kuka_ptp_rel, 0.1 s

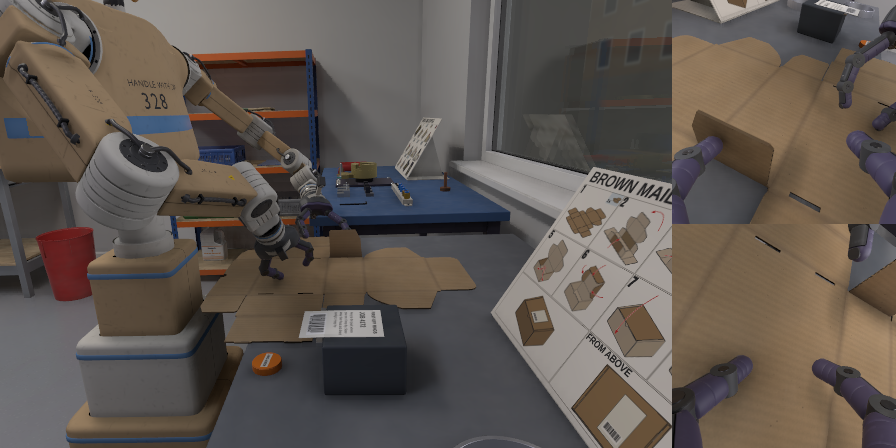R joints 43 32 -77 98 -37 -20 104, 346 -33 32, 17 65 -74, 90 21 38, 47, tips 0 -33 147, 0 31 147. L joints 43 43 -78 86 -18 14 144, 419 100 68, 28 -84 -46, -90 -40 18, 100, tips 0 58 146, 0 -58 146. Torso joints 530. Base. Camera 465 -898 364, -2 97 -26, 100 1 -3

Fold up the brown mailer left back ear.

R: PTP_REL {A1 -1.68, A2 -0.36, A3 -0.14, A4 2.24, A5 1.41, A6 -2.22, A7 0.06}
R: GRIP(57.3)
L: PTP_REL {A1 -0.18, A2 -1.62, A3 -0.04, A4 -3.76, A5 -0.26, A6 1.99, A7 0.07}
L: GRIP(99.7)
